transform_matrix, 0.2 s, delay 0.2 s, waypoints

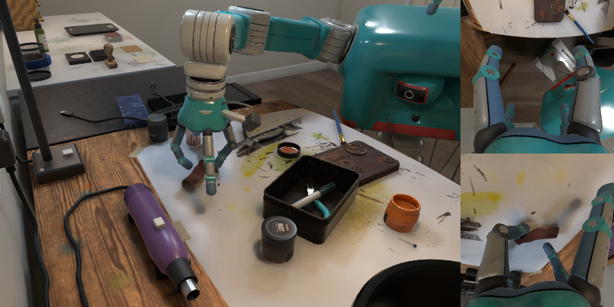R 636 -455 39, 2 -6 -100, 45 -89 6, 35, tips 0 -25 123, 96 0 109, 0 23 122, -95 0 110. L 417 -39 277, 0 0 -100, 0 -100 0, 126, tips 0 73 123, 73 0 123, 0 -73 123, -73 0 123. Camera 1125 -276 369, -83 -22 -52, -26 96 1
right matrix: 0.895 0.446 0.020 0.636 0.446 -0.893 -0.062 -0.455 -0.009 0.064 -0.998 0.039; gripper: 0.035; thumb: 0.000 -0.025 0.123; index: 0.096 0.000 0.109; middle: 0.000 0.023 0.122; ring: -0.095 0.000 0.110
left matrix: 1.000 0.000 -0.002 0.417 0.000 -1.000 0.000 -0.039 -0.002 0.000 -1.000 0.277; gripper: 0.126; thumb: 0.000 0.073 0.123; index: 0.073 0.000 0.123; middle: 0.000 -0.073 0.123; ring: -0.073 0.000 0.123

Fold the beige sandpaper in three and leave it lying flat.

right matrix: 0.774 0.632 0.026 0.633 0.633 -0.773 -0.051 -0.451 -0.012 0.055 -0.998 0.025; gripper: 0.028; thumb: 0.000 -0.023 0.122; index: 0.095 0.000 0.108; middle: 0.000 0.019 0.122; ring: -0.095 0.000 0.109
left matrix: 1.000 0.000 -0.001 0.417 0.000 -1.000 -0.001 -0.040 -0.001 0.001 -1.000 0.276
